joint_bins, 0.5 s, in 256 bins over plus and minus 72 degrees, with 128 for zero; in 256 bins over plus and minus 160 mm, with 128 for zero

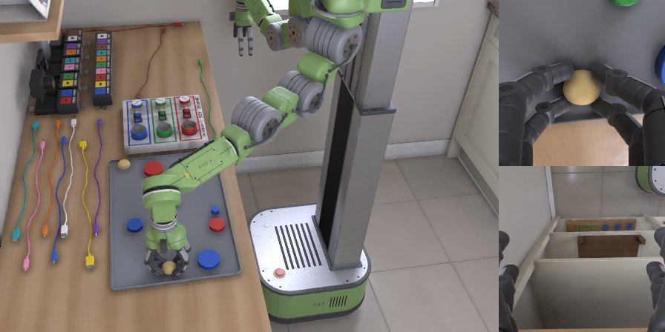R joints 73 -30 76 64 126 141 -37, 187 -542 -4, 0 0 -100, 0 100 0, 126, tips 18 -74 147, 18 74 147, -18 74 147, -18 -74 147. L joints 37 44 36 11 36 -111 -11, 557 553 19, 0 0 -100, -99 17 0, 15, tips 18 15 147, 18 -16 147, -18 -18 147, -18 17 147. Torso joints 713. Base. Camera 551 1483 1157, -15 -74 -66, -98 17 3

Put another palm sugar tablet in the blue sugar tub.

128 128 128 128 128 128 128 255 128 128 128 128 128 128 128 128 128 128 128 128 123 115 152 126 135 115 130 0 128 123 126 128 136 125 128 136 125 128 119 124 128 128 128 128
